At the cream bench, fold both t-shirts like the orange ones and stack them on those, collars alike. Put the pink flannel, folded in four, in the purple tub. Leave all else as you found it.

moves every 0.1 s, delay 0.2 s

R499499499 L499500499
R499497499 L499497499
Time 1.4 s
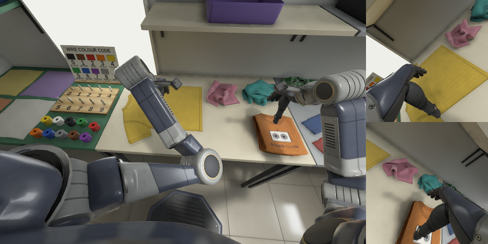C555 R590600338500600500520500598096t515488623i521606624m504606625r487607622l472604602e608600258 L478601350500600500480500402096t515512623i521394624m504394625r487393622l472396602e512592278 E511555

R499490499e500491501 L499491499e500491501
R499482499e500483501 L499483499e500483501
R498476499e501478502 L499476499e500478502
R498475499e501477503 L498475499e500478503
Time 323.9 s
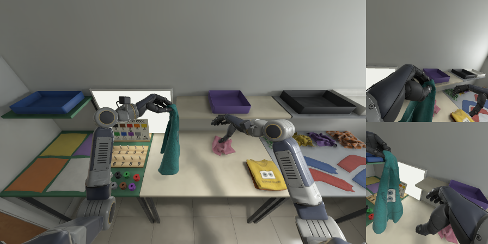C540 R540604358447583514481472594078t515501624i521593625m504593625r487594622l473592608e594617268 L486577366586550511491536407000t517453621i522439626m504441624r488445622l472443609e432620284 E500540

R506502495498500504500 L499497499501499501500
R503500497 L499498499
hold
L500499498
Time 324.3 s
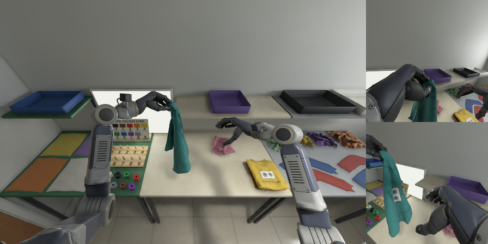C540 R544605356440579511484474595078t515501624i521593625m504593625r487594622l473592608e593619264 L486575366584553513491537408000t517453621i522439626m504441624r488445622l472443609e431619285 E500540

hold
hold
hold
R499500498 L499499498
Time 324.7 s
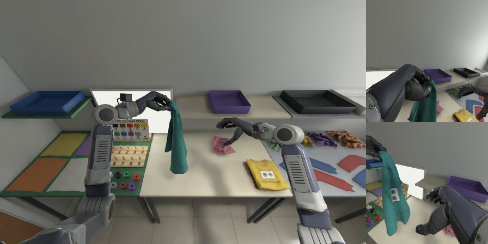C540 R544605356440579511484474595078t515501624i521593625m504593625r487594622l473592608e593619264 L486575366584553513491537408000t517453621i522439626m504441624r488446622l472443609e431619285 E500540

L498499498
R499499498
hold
R499499499
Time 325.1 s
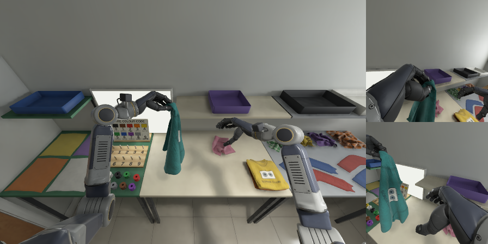C540 R544605355440579511484474595078t515501624i521593625m504593625r487594622l473592608e593619264 L486575365584553513491537408000t517453621i522439626m504441624r488445622l472443609e431619285 E500540

hold
hold
hold
hold
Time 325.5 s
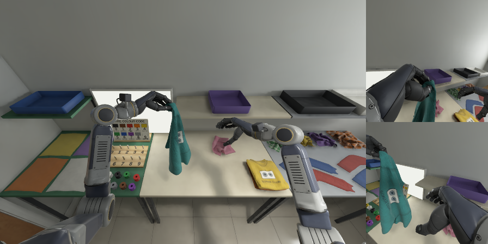C540 R544605355440579511484474595078t515501624i521593625m504593625r487594622l473592608e593619264 L486575365584553513491537408000t517453621i522439626m504441624r488445622l472443609e431619285 E500540

hold
hold
hold
hold
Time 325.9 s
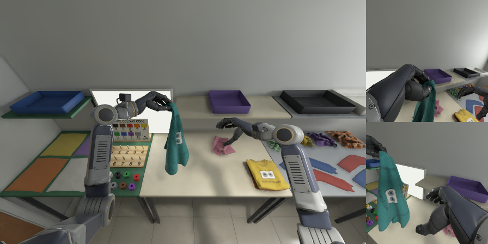C540 R544605355440579511484474595078t515501624i521593625m504593625r487594622l473592608e593619264 L486575365584553513491537408000t517453621i522439626m504441624r488446622l472443609e431619285 E500540

hold
hold
hold
hold
